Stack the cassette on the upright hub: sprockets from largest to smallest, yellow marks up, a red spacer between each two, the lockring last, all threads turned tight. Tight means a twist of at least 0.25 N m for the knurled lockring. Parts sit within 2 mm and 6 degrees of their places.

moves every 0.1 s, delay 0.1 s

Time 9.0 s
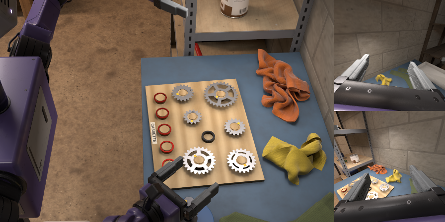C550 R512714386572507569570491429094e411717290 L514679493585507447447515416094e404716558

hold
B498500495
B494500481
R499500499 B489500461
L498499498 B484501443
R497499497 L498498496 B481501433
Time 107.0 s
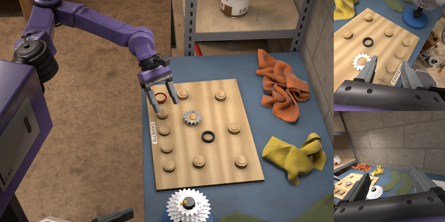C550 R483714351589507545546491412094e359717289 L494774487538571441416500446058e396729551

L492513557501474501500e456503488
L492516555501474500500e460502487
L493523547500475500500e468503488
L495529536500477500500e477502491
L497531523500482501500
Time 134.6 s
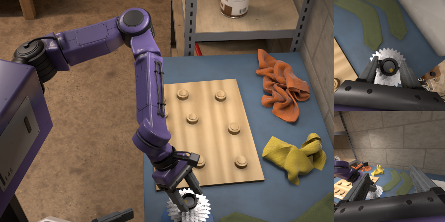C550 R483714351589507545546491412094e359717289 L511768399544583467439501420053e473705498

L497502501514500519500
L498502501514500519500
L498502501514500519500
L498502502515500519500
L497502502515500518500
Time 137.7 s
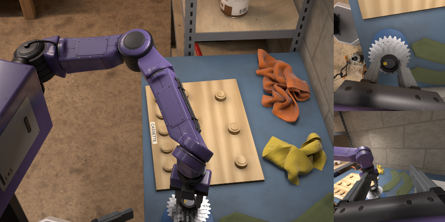C550 R483714351589507545546491412094e359717289 L509770399500600500595500470042e476705476

L500501500500575500500
L500501500500576500500
L501501500500576500500
L501501500500576500500
L501501500500576500500
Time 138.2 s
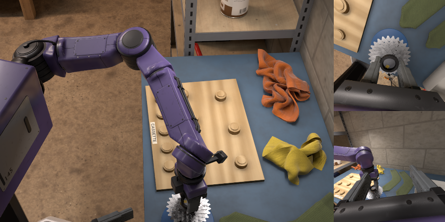C550 R483714351589507545546491412094e359717289 L509770399500600500526500404042e475703475

L501501500500576500500
L501501500500576500500
L501501500500576500500
L501501500500576500500
L501501500500576500500
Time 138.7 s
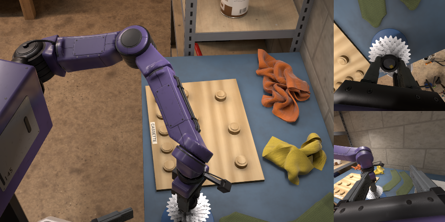C550 R483714351589507545546491412094e359717289 L509770400500600500433500426042e475702475

L501501500500576500500
L501501500500576500500
L501501500500576500500
L501501500500576500500
L500501500500576500500
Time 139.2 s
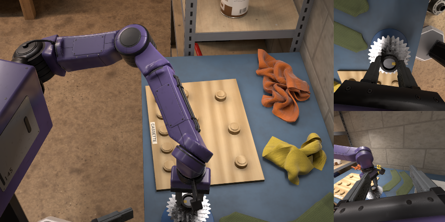C550 R483714351589507545546491412094e359717289 L509770400500600500402500517042e475700475

L500501500500575500500
L500501500500575500500
L500501500500576500500
L500501500500576500500
L500501500500576500500
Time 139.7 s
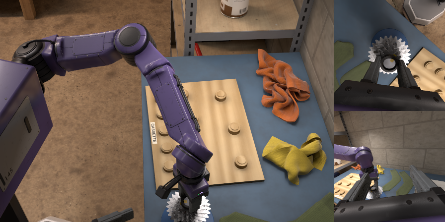C550 R483714351589507545546491412094e359717289 L509770399500600500462500592042e474699474

L500501500500572500500
L500501500500553500500
L500501500500532500500
hold
hold
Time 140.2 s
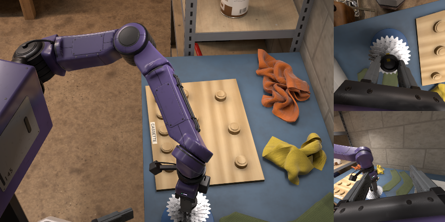C550 R483714351589507545546491412094e359717289 L509770399500600500535500594042e474699474

hold
hold
L500501500500499500511
hold
hold
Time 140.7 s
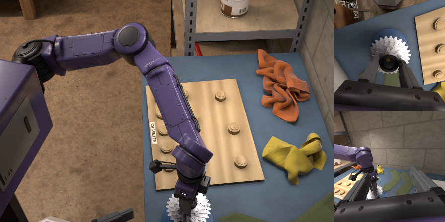C550 R483714351589507545546491412094e359717289 L509770399500600500538500593053e474699474

hold
L500500500500497500500
L500500500500478500500
L500500500500457500500
L500500500500439500500
L500500500500430500500
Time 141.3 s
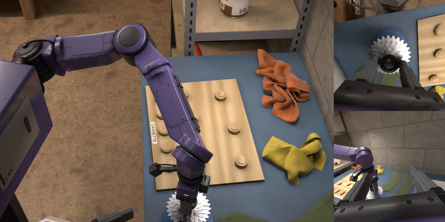C550 R483714351589507545546491412094e359717289 L509770399500600500522500598053e474699474

L500500500500427500500
L500500500500426499500
L500500501500426499500
L500500501500426499500
L500500501499426500500
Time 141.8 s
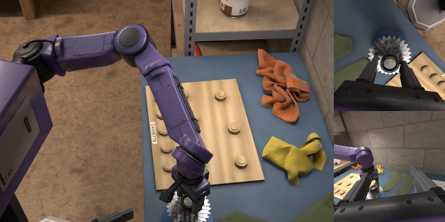C550 R483714351589507545546491412094e359717289 L509770399500600500433500575053e474700474

L500500500499426500500
L500500500499426500500
L500499500500426500500
L500499500500426500500
L500500500500426500500
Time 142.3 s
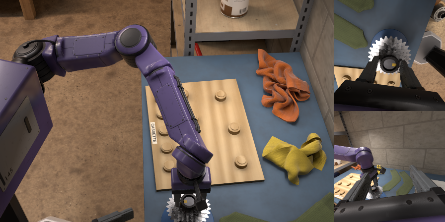C550 R483714351589507545546491412094e359717289 L509770399500600500401500486053e475701475

L499500500500427500500
L499500500500426500500
L499500500500426500500
L500500500500426500500
L500500501500426500500
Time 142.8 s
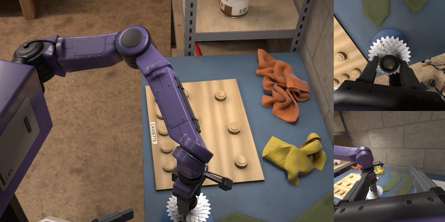C550 R483714351589507545546491412094e359717289 L509770399500600500457500410053e475702475

L500500501500426500500
L500500500500426500500
L500500500500426500500
L500500500500426500500
L500500500500426500500
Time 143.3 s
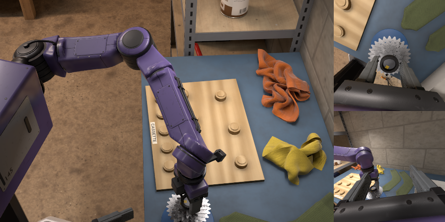C550 R483714351589507545546491412094e359717289 L509770399500600500551500414053e475704475

L500500500500426500500
L500500500500430500500
L500500500500448500500
hold
L500500500500487500500
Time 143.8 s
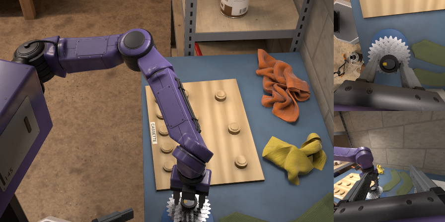C550 R483714351589507545546491412094e359717289 L509770399500600500599500490053e476705476

L500500500500496500460
L500500500500499500460
L500500500500500500460
L500499500500500500490
L500499500500504500490
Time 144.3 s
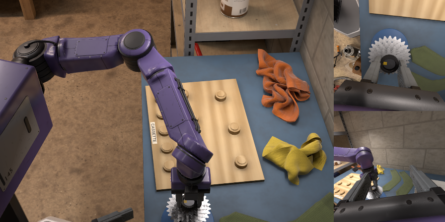C550 R483714351589507545546491412094e359717289 L509770399500600500600500501042e476706476

L500500500500522500490
L500500500500544500500
L500500500500562500500
L500500500500571500500
L500500500500574500500
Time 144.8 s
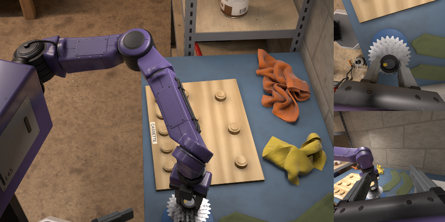C550 R483714351589507545546491412094e359717289 L509770399500600500591500459042e476705476

L500500500500574500500
L500500500500575500500
L500500500500575500500
L500500500500575500500
L501500500501575500500
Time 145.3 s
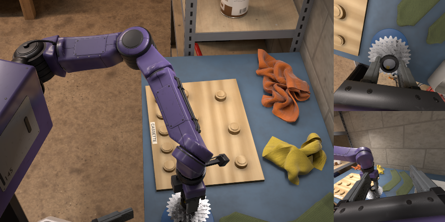C550 R483714351589507545546491412094e359717289 L509770399500600500516500401042e475703475

L501500500501575500500
L501500500501575500500
L501500500500575500500
L501500500500575500500
L501500500500575500500
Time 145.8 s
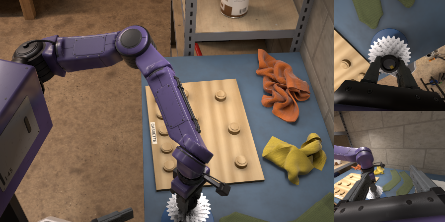C550 R483714351589507545546491412094e359717289 L509770400500600500426500433042e475702475

L501500500500575499500
L501500500500575499500
L501500500500575500500
L500500500500575500500
L500500500500575500500
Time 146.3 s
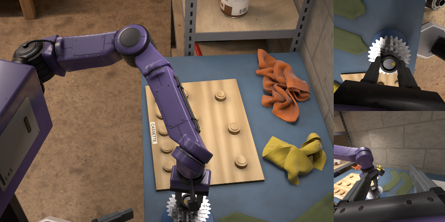C550 R483714351589507545546491412094e359717289 L509770400500600500403500525042e474700474

L500500500500574500500
L500500500500575500500
L500500500500575500500
L500500500500575500500
L500500500500575500500
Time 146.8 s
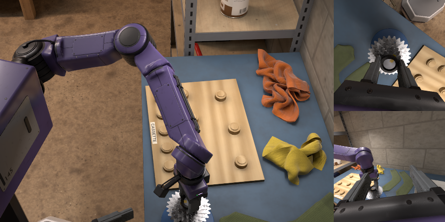C550 R483714351589507545546491412094e359717289 L509770399500600500459500591042e474699474

L500500500500571500500
L500500500500553500500
hold
L500500500500513500500
hold
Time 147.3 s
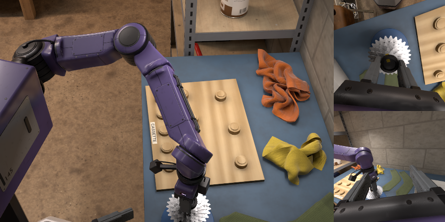C550 R483714351589507545546491412094e359717289 L509770399500600500541500591042e474699474

hold
hold
L500500500500500500511
hold
hold
hold
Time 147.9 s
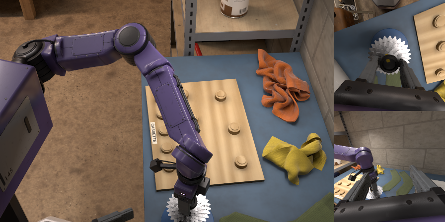C550 R483714351589507545546491412094e359717289 L509770399500600499542500591053e474699474

L500500500500496500500
L500500500500478500500
L500500500500457500500
L500500500500439500500
L500500500500431500500
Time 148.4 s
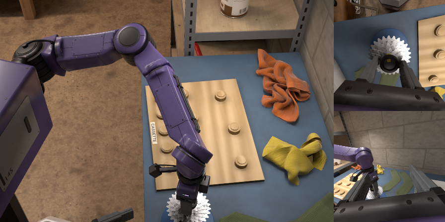C550 R483714351589507545546491412094e359717289 L509770399500600500527500596053e474699474

L500500500500428500500
L500500501500427500500
L500500501500426500500
L500500501500426500500
L500500500500426499500
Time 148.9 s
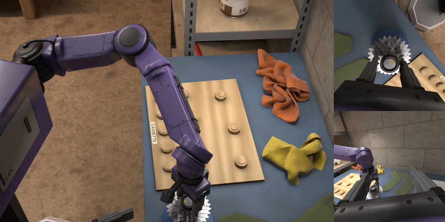C550 R483714351589507545546491412094e359717289 L509770399500600500431500572053e474700474

L500500500500426499500
L500500500500426499500
L499500500499426500500
L500499500499426500500
L500499500500426500500
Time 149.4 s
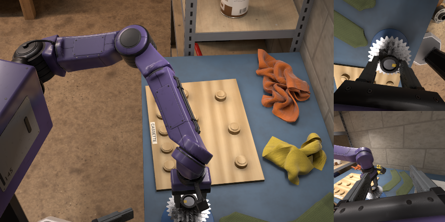C550 R483714351589507545546491412094e359717289 L509771399500600500402500482053e475701474

L500500501500426500500
L500500500500426500500
L499500500500426500500
L499500500500426500500
L500500500500426500500
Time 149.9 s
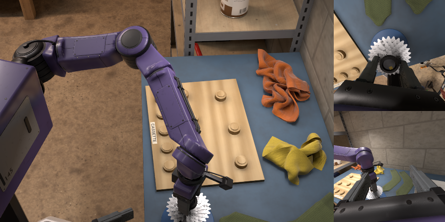C550 R483714351589507545546491412094e359717289 L509770399500600500460500408053e475702475

L500500500500426500500
L500500500500426500500
L500500500500426500500
L500500500500426500500e502508502
L500500500500426500500
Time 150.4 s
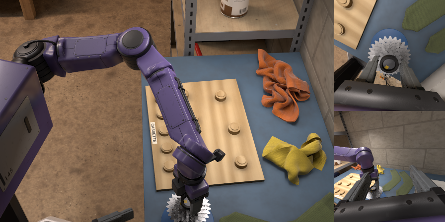C550 R483714351589507545546491412094e359717289 L509770399499600500554500416053e475703475

L500500500500426500500
L500500500500430500500
L500500500500448500500
L500500500500469500500
hold
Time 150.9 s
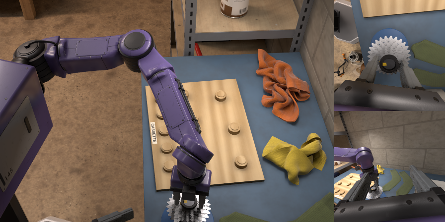C550 R483714351589507545546491412094e359717289 L509771399500600499599500489053e476706476

L500500501500496500460
L500500501500499500460
L499500501500500500460
L500500500500500500490
L500500500500504500490
L500500500500522500490
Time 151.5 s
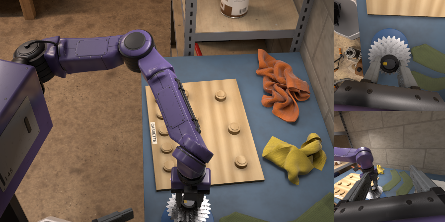C550 R483714351589507545546491412094e359717289 L509770399499600499600500496042e476706476

L500500501500543500500
L500500501500561500500
L500500501500570500500
L500500501500573500500
L500500501500574500500
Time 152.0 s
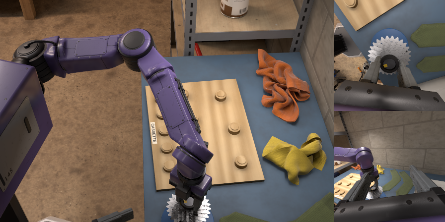C550 R483714351589507545546491412094e359717289 L509771399499600500579500438042e476705476

L501500500500574500500
L501500500500574500500
L501500500500574500500
L501500500500574500500
L501500500500575500500
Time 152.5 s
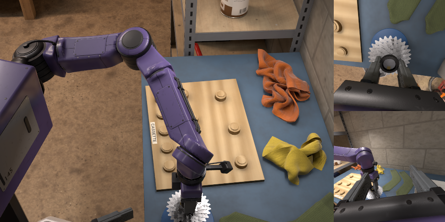C550 R483714351589507545546491412094e359717289 L509771399499600500502500400042e475703475

L501500500500575500500
L501500500500575500500
L501500500500574500500
L501500500500574500500
L501500500500574500500
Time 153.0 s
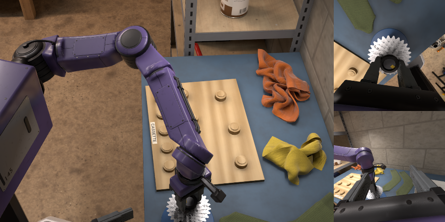C550 R483714351589507545546491412094e359717289 L509771400500600501413500451042e475702474

L501500500500574500500
L501500500500574500500
L500500500500574500500
L500500500500574500500
L500500499500575500500
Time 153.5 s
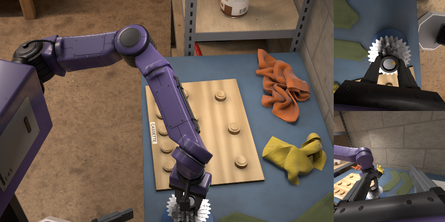C550 R483714351589507545546491412094e359717289 L509771400500600500411500545042e474700474

L500500500500575500500
L500500500500575500500
L500500500500574500500
L500500500500574500500
L500500500500570500500
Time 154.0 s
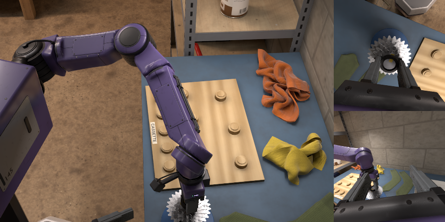C550 R483714351589507545546491412094e359717289 L509771399501600500489500599042e474700474

L500500500500552500500
L500500500500531500500
hold
hold
hold
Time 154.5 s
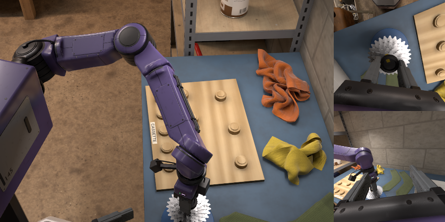C550 R483714351589507545546491412094e359717289 L509771399500600499543500590042e474699474

hold
L500500500500500500511
hold
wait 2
L500500500500497500500
L500500500500478500500
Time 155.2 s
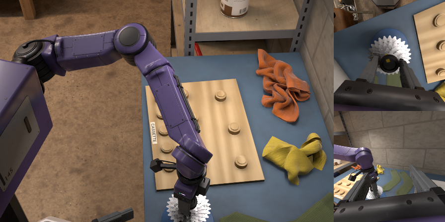C550 R483714351589507545546491412094e359717289 L509771399500600499543500590053e474699474

L500500500500457500500
L500500500500439500500
L500500500500430500500
L500500501500427500500
L500500501500426500500
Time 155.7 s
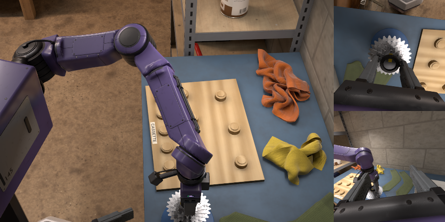C550 R483714351589507545546491412094e359717289 L509771399501600500493500600053e474700474

L500500501500426500500
L500500500500426500500
L500500500500426500500
L499500500500426500500
L499500500500426499500
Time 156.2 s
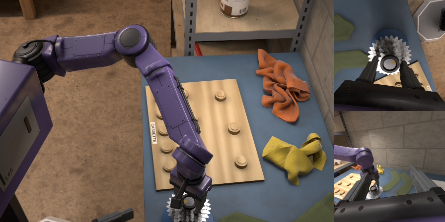C550 R483714351589507545546491412094e359717289 L509771399500600501413500549053e474700474

L499500500500426499500
L500500500500427499500
L500500500499427500500
L500500500499426500500
L500500501500426500500
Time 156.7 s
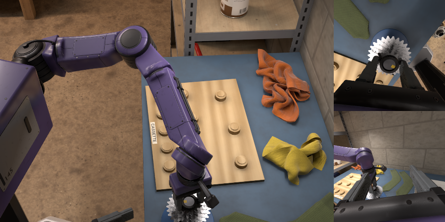C550 R483714351589507545546491412094e359717289 L509771399500600501410501456053e475701474

L500500501500426500500
L500499500500426500500
L500499500500426500500
L500500500500426500500
L500500500500426500500
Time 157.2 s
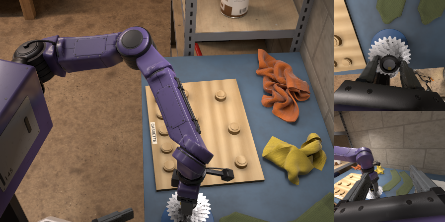C550 R483714351589507545546491412094e359717289 L509771399500600500487500401053e475703475

L500500500500426500500
L500500500500426500500
L499500500500426500500
L499500500500426500500
L500500500500430500500
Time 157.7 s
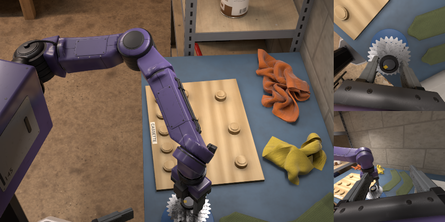C550 R483714351589507545546491412094e359717289 L509771399499600500575500434053e476705476

L500500500500448500500
L500500500500469500500
hold
L500500500500496500460
L500500500500499500460
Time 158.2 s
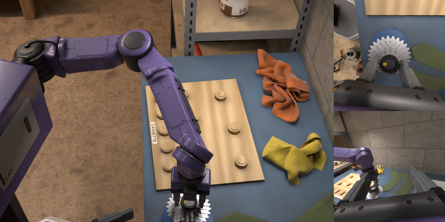C550 R483714351589507545546491412094e359717289 L509771399500600500600500493053e476706476

L500500500500500500460
L500500500500500500490
L500500500500504500490
L500500500500522500490
L500500500500543500500
L500500501500561500500
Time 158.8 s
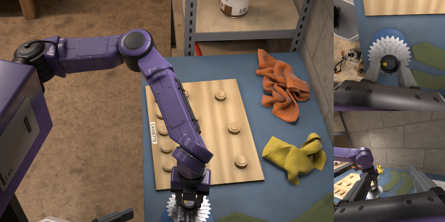C550 R483714351589507545546491412094e359717289 L509771399500600500599500485042e476706476

L500500501500570500500
L500500501500573500500
L500500501500574500500
L501500500500574500500
L501500500500574500500
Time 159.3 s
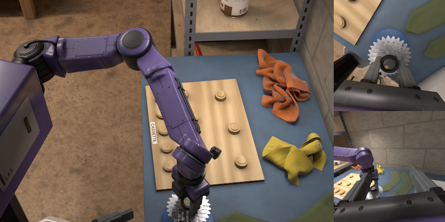C550 R483714351589507545546491412094e359717289 L509771399499600500548500412042e475704476

L501500500500574500500
L501500500500574500500
L501500500500574500500
L501500500500574500500
L501500500500574500500
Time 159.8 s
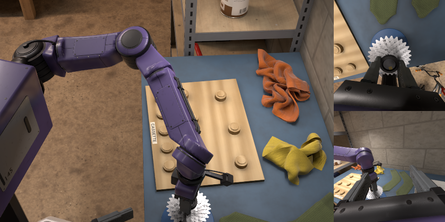C550 R483714351589507545546491412094e359717289 L509771400499600500454500411042e475702475

L501500500500574500500
L501500500500574500500
L501500500500574499500
L501500500500574500500
L501500500500575500500
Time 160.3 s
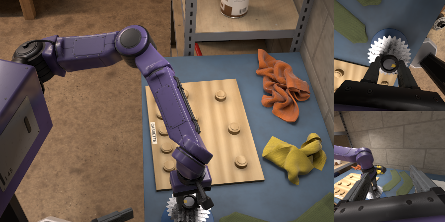C550 R483714351589507545546491412094e359717289 L509771400500600500402500479042e475701474

L500500500500575500500
L500500500500575500500
L500500500500574500500
L500500500500574500500
L500500500500574500500
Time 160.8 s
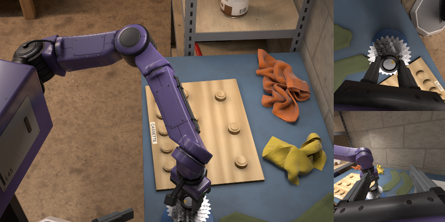C550 R483714351589507545546491412094e359717289 L509771400500600500436500577042e474700474

L500501500500574500500
L500501500500574500500
L500501500500570500500
L500501500500552500500
L500500500500531500500
